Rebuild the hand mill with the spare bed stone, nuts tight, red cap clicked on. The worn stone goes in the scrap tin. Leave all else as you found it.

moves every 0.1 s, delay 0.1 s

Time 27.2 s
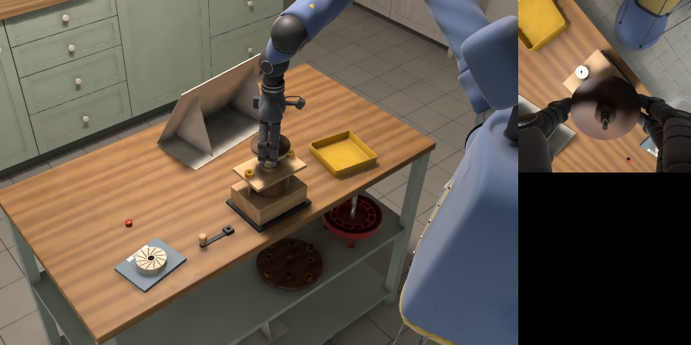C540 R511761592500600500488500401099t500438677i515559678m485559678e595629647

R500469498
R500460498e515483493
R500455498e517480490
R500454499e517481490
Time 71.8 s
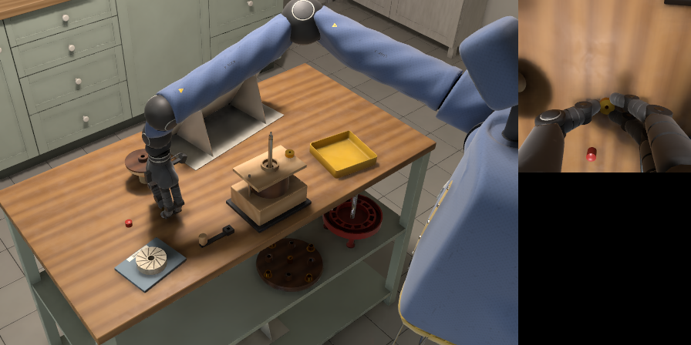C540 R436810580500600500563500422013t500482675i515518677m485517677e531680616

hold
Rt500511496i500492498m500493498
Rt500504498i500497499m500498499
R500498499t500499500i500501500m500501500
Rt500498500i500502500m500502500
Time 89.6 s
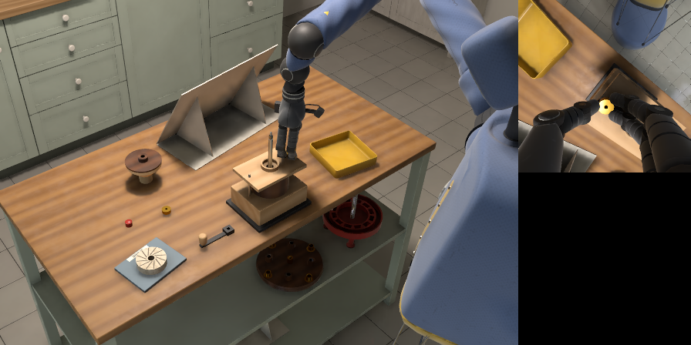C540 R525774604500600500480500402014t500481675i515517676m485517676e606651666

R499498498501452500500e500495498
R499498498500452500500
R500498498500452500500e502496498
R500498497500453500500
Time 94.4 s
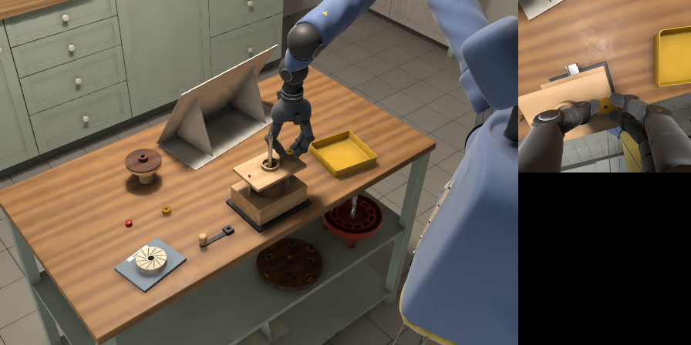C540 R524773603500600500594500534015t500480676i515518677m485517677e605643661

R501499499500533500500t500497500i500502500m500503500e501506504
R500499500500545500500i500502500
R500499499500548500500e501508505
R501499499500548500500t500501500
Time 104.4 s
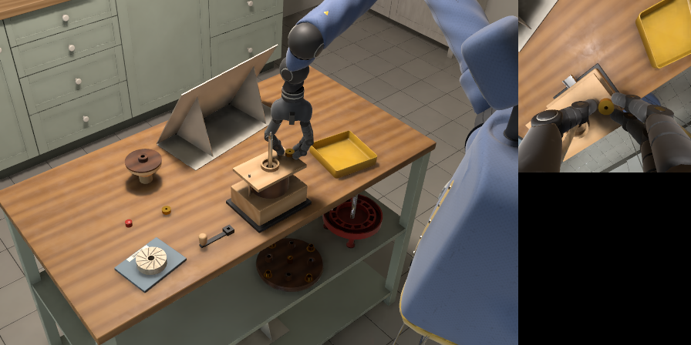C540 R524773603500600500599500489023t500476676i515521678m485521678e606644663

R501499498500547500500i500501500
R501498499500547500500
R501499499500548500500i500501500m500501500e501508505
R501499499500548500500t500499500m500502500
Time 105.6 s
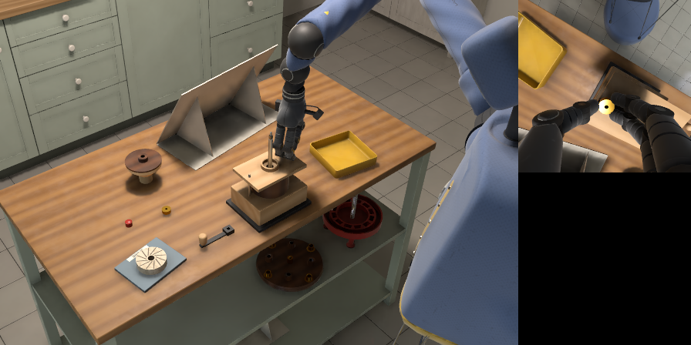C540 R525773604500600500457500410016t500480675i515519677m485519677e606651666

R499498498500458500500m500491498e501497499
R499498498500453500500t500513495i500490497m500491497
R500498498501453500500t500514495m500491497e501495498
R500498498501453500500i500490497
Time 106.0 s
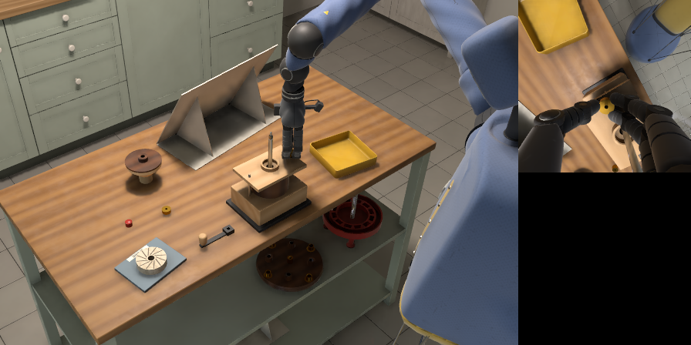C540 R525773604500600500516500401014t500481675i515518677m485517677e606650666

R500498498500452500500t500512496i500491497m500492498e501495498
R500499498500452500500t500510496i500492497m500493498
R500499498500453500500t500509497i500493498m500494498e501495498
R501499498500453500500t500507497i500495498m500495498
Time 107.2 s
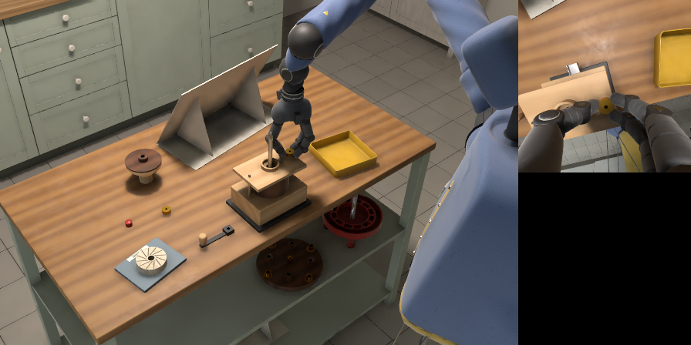C540 R524773603500600500596500530017t500479676i515519677m485518677e605643662

R500499500500546500500t500498500
R501498499500548500500e501507504
R501498498500548500500m500501500
R501499499500547500500
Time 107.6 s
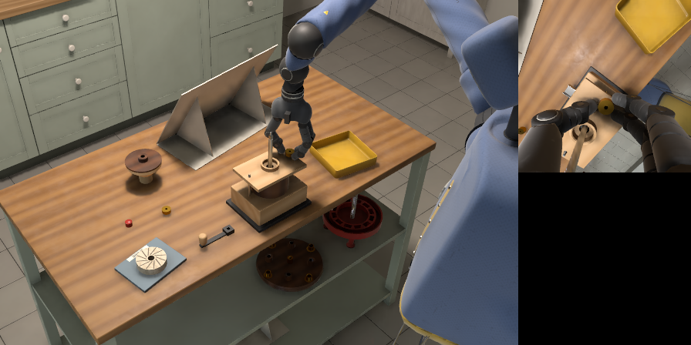C540 R524773603500600500592500461022t500477676i515521678m485521677e606645663

R501499499500547500500i500501500m500501500e501508505
R500499499500547500500t500499500m500501500
R501499499500547500500i500501500m500502500e501507504
R502499499500547500500i500501500
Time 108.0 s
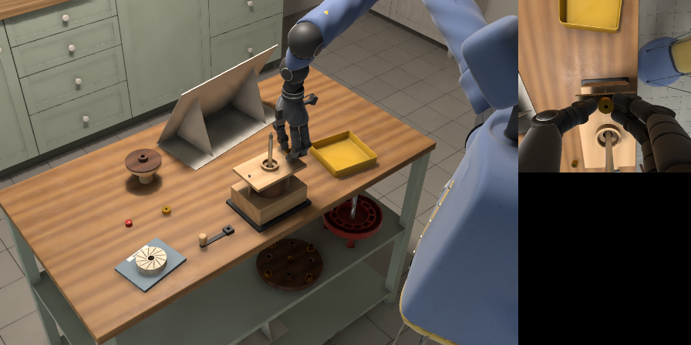C540 R524773603500600500545500411023t500476676i515522678m485522677e606648665

R501498499500547500500t500504501i500497501m500497501e502507504
R501499498500547500500t500503499i500498500m500498500
R501499498500545500500t500502500i500498500m500498500e501507504
R501499498500531500500t500504499i500497499m500498499
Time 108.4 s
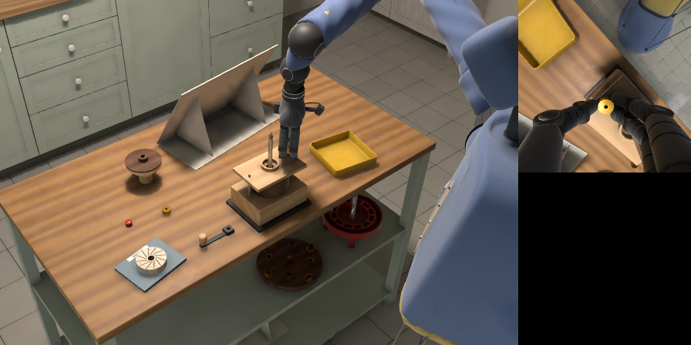C540 R525773604500600500476500403020t500478676i515521678m485521678e606651666

Rt500509497i500494498m500494498
R500498499500485500500t500514495i500490497m500491497
R500497499500464500500t500516493i500489496m500489496e502497499
R500497498501470500500i500489496m500491497
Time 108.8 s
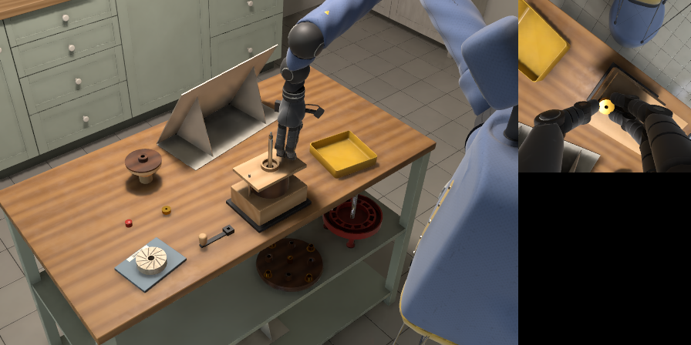C540 R525773604500600500474500403014t500481676i515518677m485518677e606652667

R500497498501487500500t500515494i500488496m500490497
hold
hold
Rt500512496i500491497m500493498
Rt500510496i500493497m500495498
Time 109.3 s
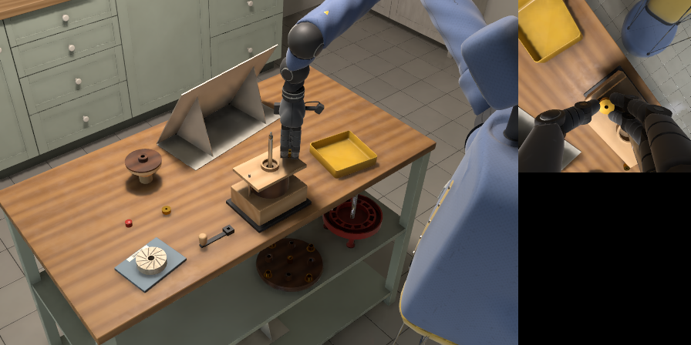C540 R525773604500600500494500400014t500481676i515518677m485517677e606650666

hold
R501497497m500494498
hold
Rt500513495i500491497m500493498
R500496498t500515494i500490497m500492497
Rt500516493i500489496m500490496
R500497498500493500500
R500496498500475500500t500517493i500488495
R500495498500459500500i500488496e503495499
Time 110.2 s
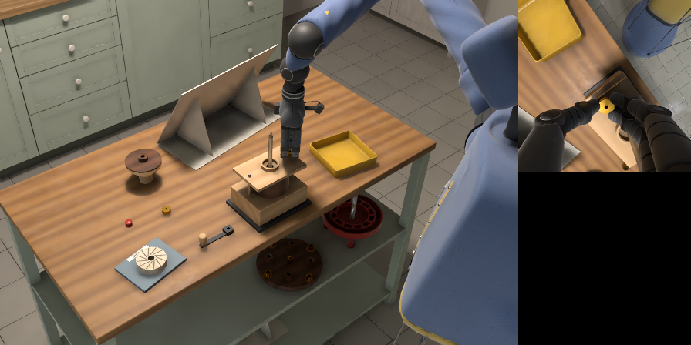C540 R525773604500600500498500400013t500481676i515517677m485517677e606650666

R500495498500453500500e502493497
R500495498500452500500e502494497
R500495498501452500500e502495498
R500495497501453500500e501495498
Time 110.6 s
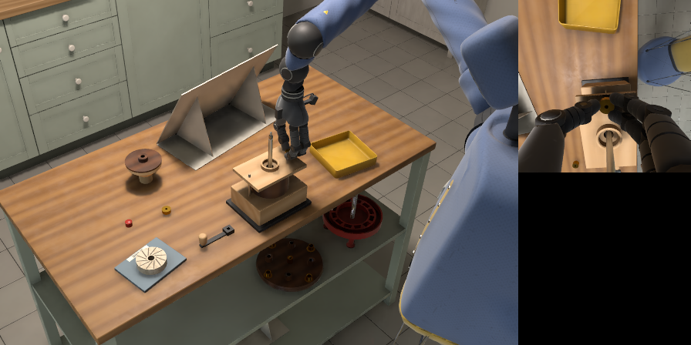C540 R524773604500600500559500419013t500481676i515517678m485517677e606647664

R500495497500453500500e502494498
R500495498500453500500e502494498
R501495498500453500500e502495498
R501498498501452500500e501496498
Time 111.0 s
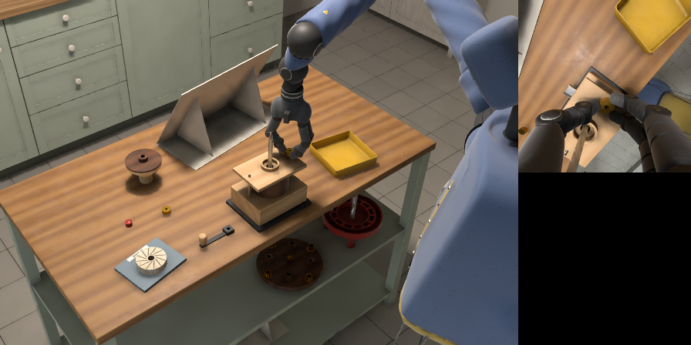C540 R524772603500600500597500478013t500482676i515518678m485517677e606644663

R500499498501460500500
R500499498500479500500
R500499499500494500500
Rt500514494m500490497
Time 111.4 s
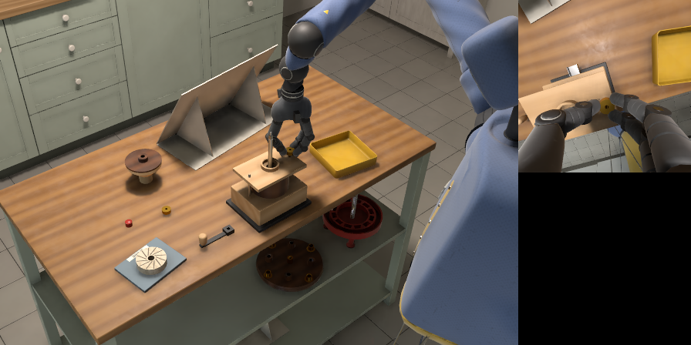C540 R524772603500600500595500531013t500482676i515518678m485517677e606643661

Rt500510496i500491496m500493498
R501498498
hold
R501499498
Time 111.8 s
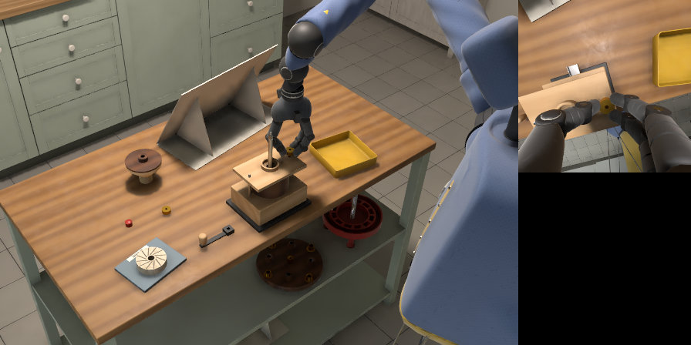C540 R524772603500600500595500532013t500482676i515518678m485517677e606643661

hold
hold
hold
R500490499
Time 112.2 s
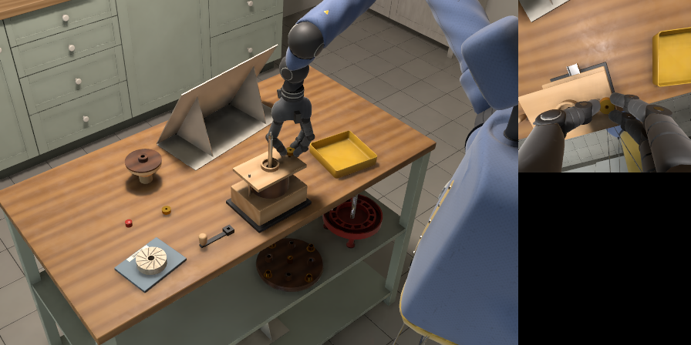C540 R524772603500600500595500532013t500482676i515518677m485518677e606643661

R499481500500501500500e508492498
R492476504500504500500e507490497
R481477509500508500500e500493496
R465488514500513500500e485501494
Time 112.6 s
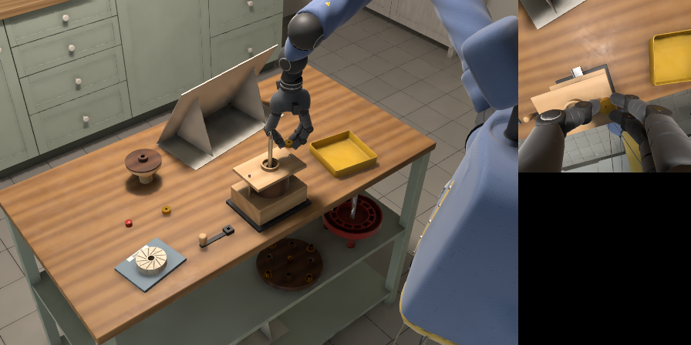C540 R522765605500600500596500528013t500482676i515518677m485518677e608639660

R453503517500518500500e470509493
R447515515500522500500t500511496i500490497m500492497e460516492
R446521509501525500500t500513495i500489496m500490497e456521491
R448526502501527501500t500515494i500487495m500489496e453525489
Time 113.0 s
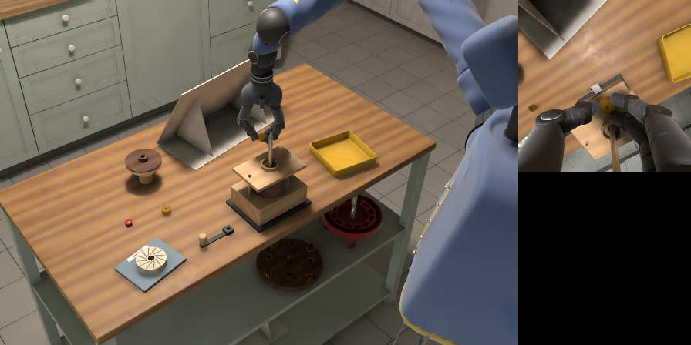C540 R501767612501600499600499500013t500482676i515518678m485517677e596641657

R449528496501528501500
R451531491501528502500m500489496
R453534487501527502500
R456534483501526501500
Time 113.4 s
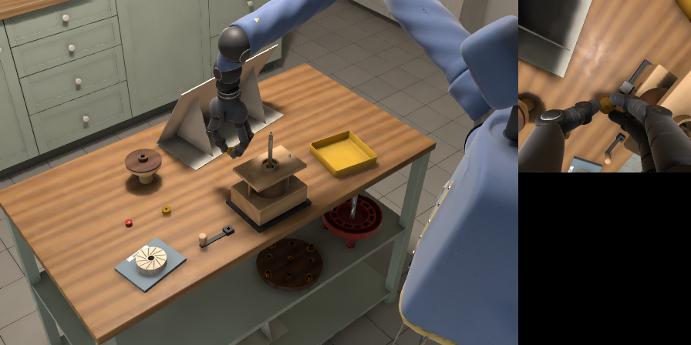C540 R479781610501600500591499459013t500482676i515518677m485517677e576653651

R460533479501524501500
R465532478501521502500e463531481
R471530479501517502500e469529483
R478527481500513501500e474527485
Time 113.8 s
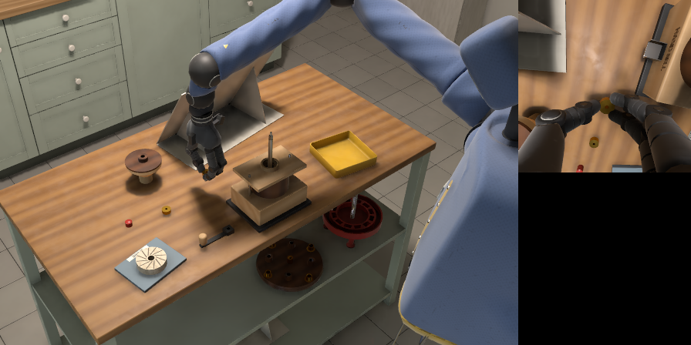C540 R462795602501600500573499431013t500482676i515518677m485517677e557666643

R483525483500510501500
R490522488501506501500
R495519492501503501500
R499515496500502501500t500513495i500488496m500490496
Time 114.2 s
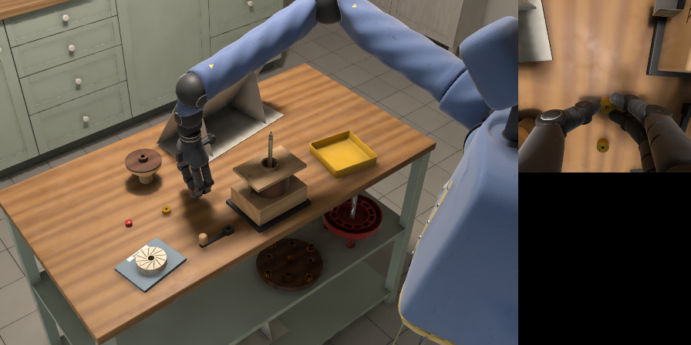C540 R455806597501600500563500423013t500482676i515518677m485517677e548676637

R500511498t500510496i500491497m500492497
hold
hold
hold
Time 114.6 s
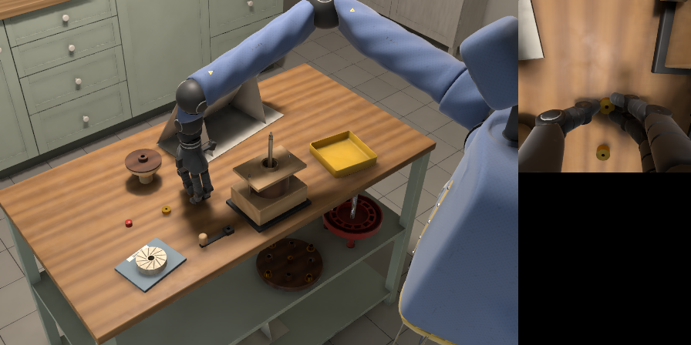C540 R455810596500600500562500422013t500482676i515518677m485517677e547679637

R500500499t500511496i500490496
Rt500509497i500492497m500494498
Rt500503499i500497499m500498499
R501499499t500499500i500501500m500501500
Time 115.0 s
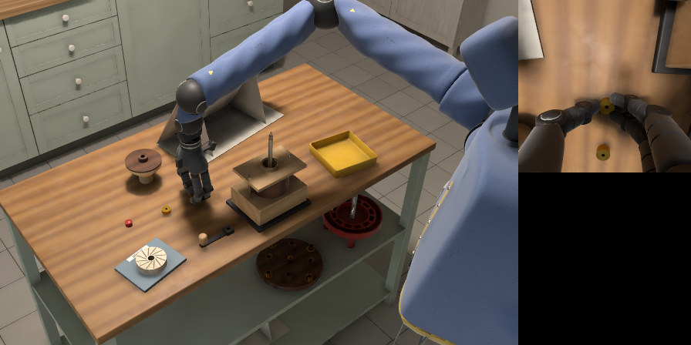C540 R455810596500600500562500422013t500482676i515518677m485517677e547679637

Rt500498500i500502500m500502500
R500498499t500497500i500503500m500503500
Rt500496500i500504500m500504500
R501495499t500495500i500504500m500505500
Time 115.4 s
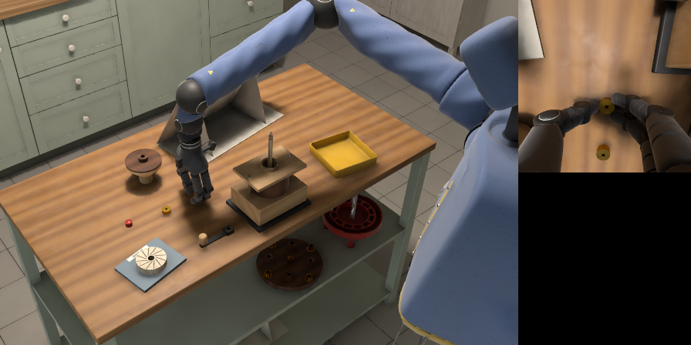C540 R455810596500600500562500422019t500479676i515521678m485520677e547679637

R501483499t500488500i500512500m500512500
R501468498t500481501i500519501m500519501
R502454497t500475500i500525500m500525501e507474497
R504444495t500473500i500527500m500527501e510467496
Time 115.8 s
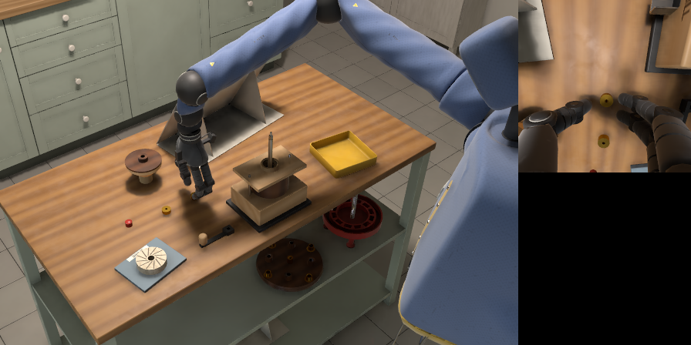C540 R455801596500600500562500422050t500463677i515536678m485535678e548675638

R506439493t500473500i500527500m500528500e512466496
R509439491t500473500i500527500m500527500e513467496
R514441489e515468497
R519442486m500510499e517469499
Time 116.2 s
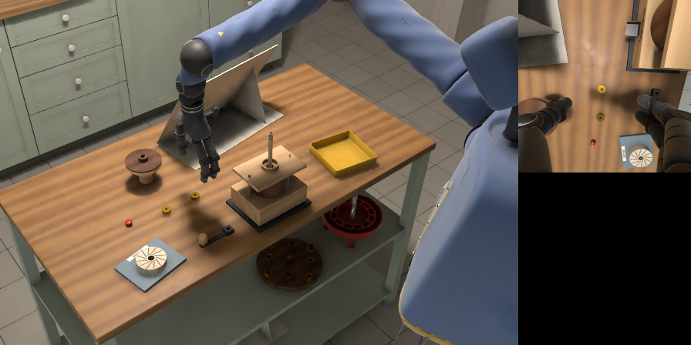C540 R458775594499600500562501422118t500429677i515569679m485569679e555660637

R528447484e521471502
R536453483e525474506
R545464484e529480512
R552475487e533482516
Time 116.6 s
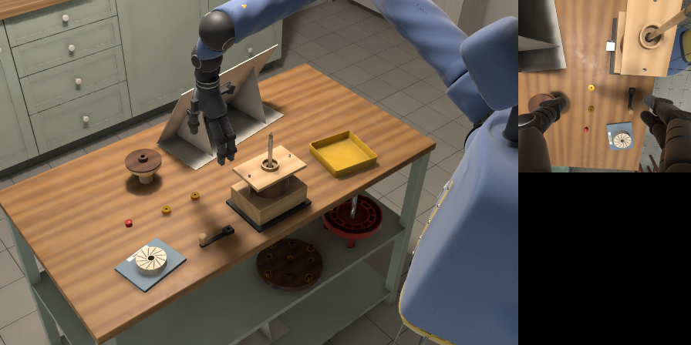C540 R472754587499600501562501422129t500423677i515575678m485575678e565646638

R558492493e538479516
R560504499e539487521
R558515508499500499500e538503529
R554522515e536514533
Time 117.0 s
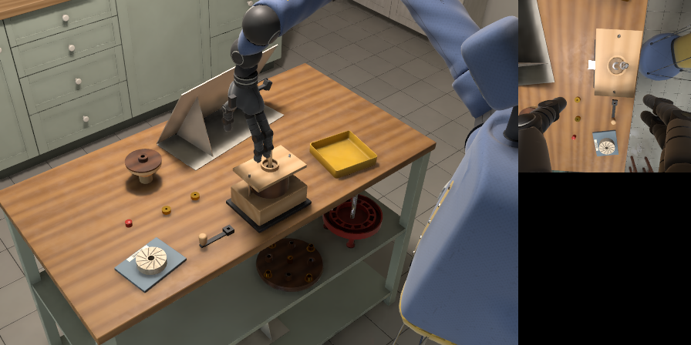C540 R496752586499600501562502422129t500423677i515575678m485575678e582638645

R549525520e534518532
R542525522e531518528
R532521519
R521514513
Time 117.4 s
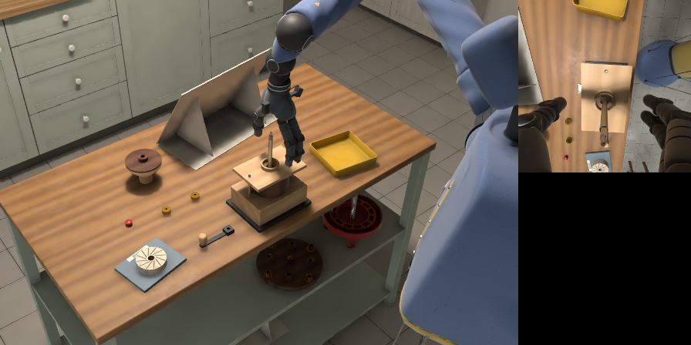C540 R516763596499600500562501422129t500423677i515575678m485575678e597643658

R510507506
hold
hold
hold
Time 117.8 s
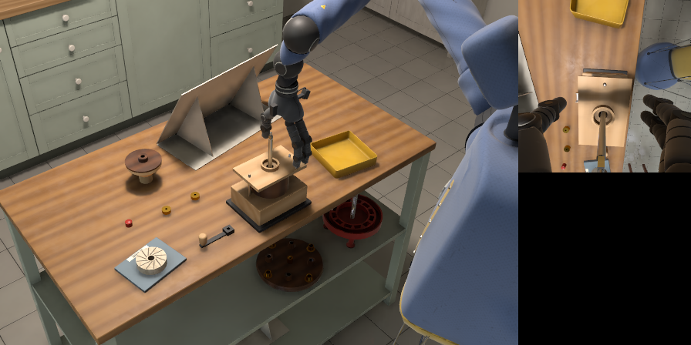C540 R520766598499600500562500422129t500423677i515575678m485575678e602647662

R501498499
hold
hold
R500499500
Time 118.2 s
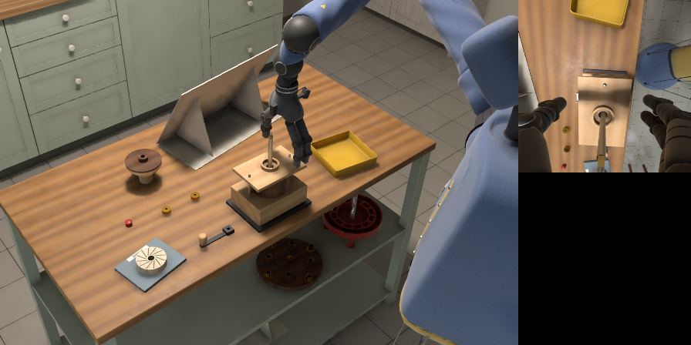C540 R520766598500600500562500422129t500423677i515575678m485575678e602646662

hold
hold
hold
R500507498
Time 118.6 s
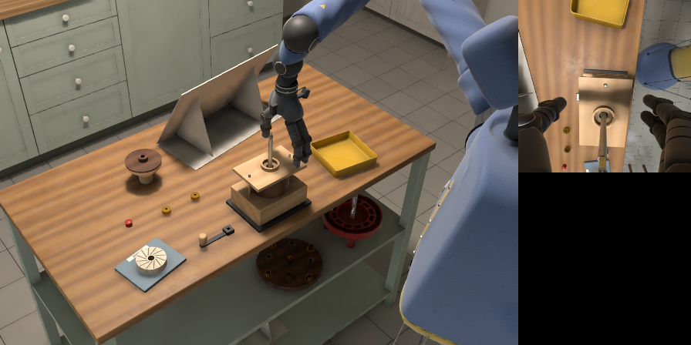C540 R520766599500600500562500422129t500423677i515575678m485575678e602647662

R500517499
R500522500
R500522500t500505500i500497500m500495500e493512503
R501518499t500506500i500496500
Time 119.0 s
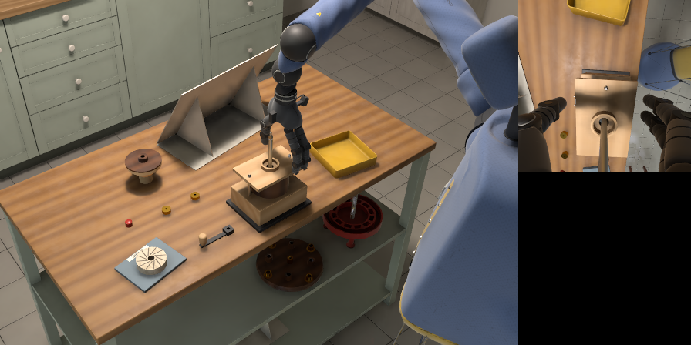C540 R519773599500600500562500422129t500423677i515575678m485575678e600650664

R500511498i500496500
R501505498t500501500i500498500m500498500
Rt500509501i500492501m500491501
Rt500499500i500498500m500497500
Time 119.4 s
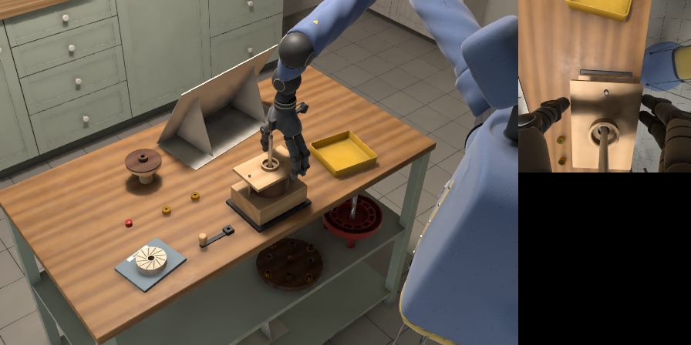C540 R519778599500600500562500422119t500429677i515571678m485570678e598653664

Rt500507501i500493501m500492501
Rt500516501i500487501m500485501
Rt500525500i500481501m500479501
Rt500523500
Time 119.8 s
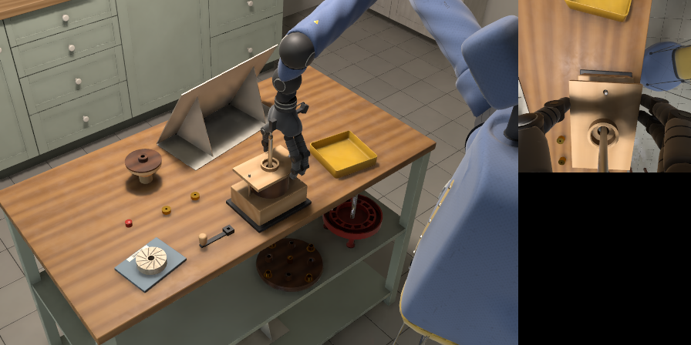C540 R519778599500600500562500422111t500433678i515566679m485566678e598653664

Rt500525499i500479500m500477500
Rt500525499
hold
R500498498
R500494498
R500490499
R500488499
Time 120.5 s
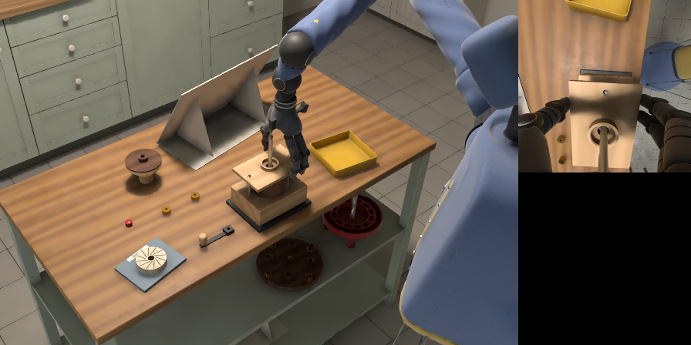C540 R519777599500600500562500422110t500434677i515566679m485566678e598653664

R500486499
R500478499
R500469499e511485496
R501460498e514480494
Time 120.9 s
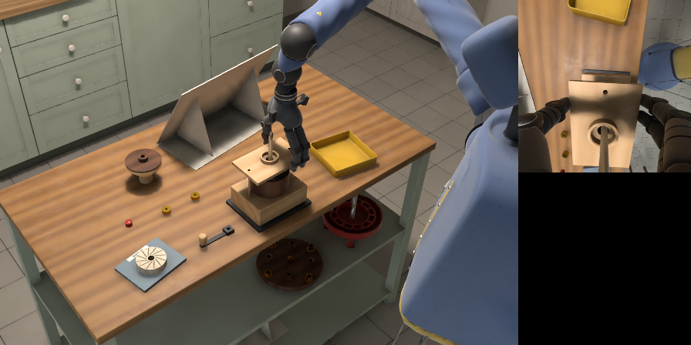C540 R519770599500600500562500422110t500433677i515565679m485566678e600650663

R501454498e515479493
R500452498e515480494
R499452499e514481493
R495453498e510480490
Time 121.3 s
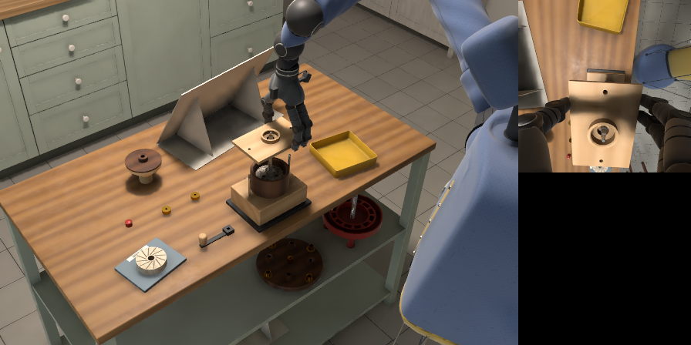C540 R519751599499600500562501422110t500433677i515565679m485566678e606640660

R488455497e503477485
R471465496e489470473
R454479495e472476468
R442496494e457493472
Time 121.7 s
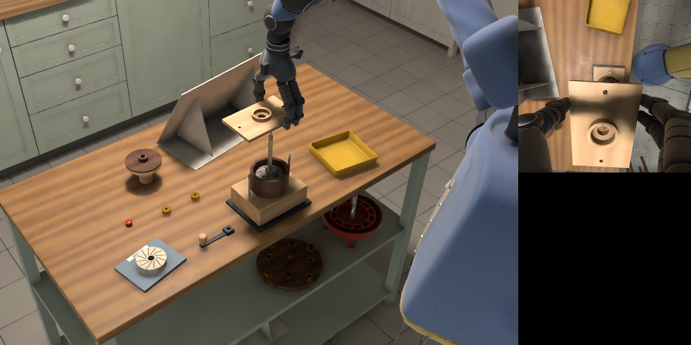C540 R510734598500600500562500422110t500433677i515565679m485566678e607629652

R438511495e449507478
R441524496e448516482
R446532495501500501500e450521484
R452540495e452527486
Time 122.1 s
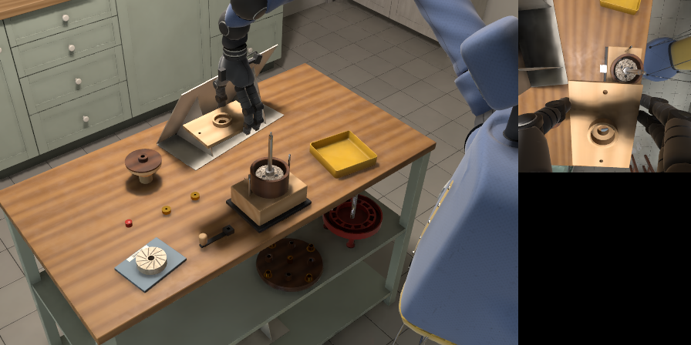C540 R484741597501600500562499422110t500433677i515565679m485566678e586628641

R456545495e455531489
R461551496e459535492
R466555496e463538494
R473559497e467540496
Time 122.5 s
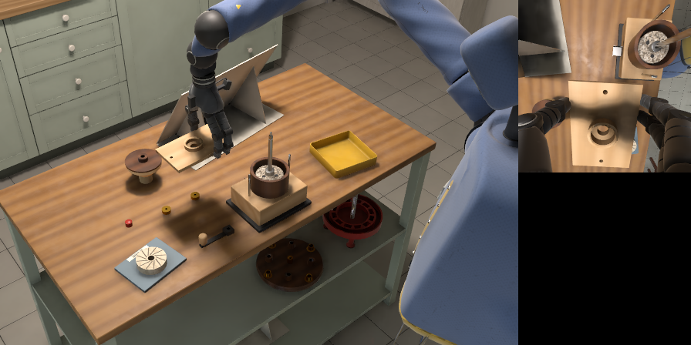C540 R465761595502600500562499422110t500433677i515565679m485566678e566640634

R479560497e471543500
R485557497e476546505
R490553498501500502500
R494547499
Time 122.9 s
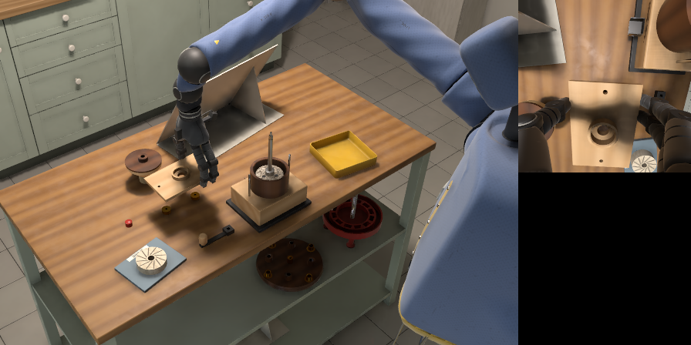C540 R456786595501600500562499422110t500433677i515565679m485566678e552657632

R498540498
R500533499
R501527499
R501519499
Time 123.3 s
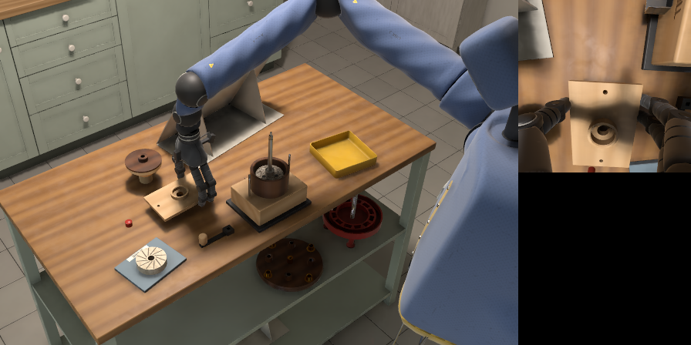C540 R455803595501600501562500422110t500433677i515565679m485566678e547669633

R501513499
R500505499
hold
hold
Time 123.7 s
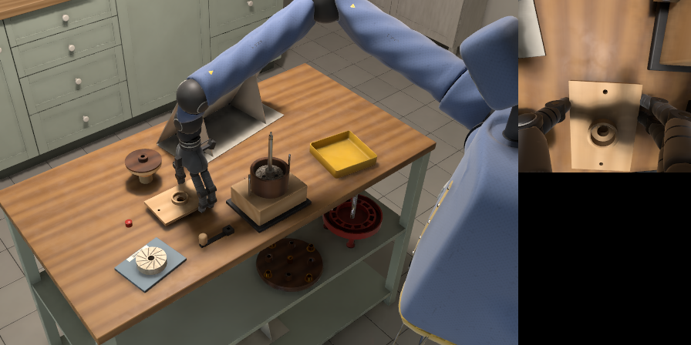C540 R455808595500600501562501422110t500433677i515565679m485565678e546673634

Rt500513501i500490501m500489501
Rt500501500i500500501m500500501
R501500499t500499500i500501500m500501500
Rt500497500i500502500m500502500
R501499498t500496500i500503500m500503500e497501497
R501495498t500494500i500505500m500505500e499498498
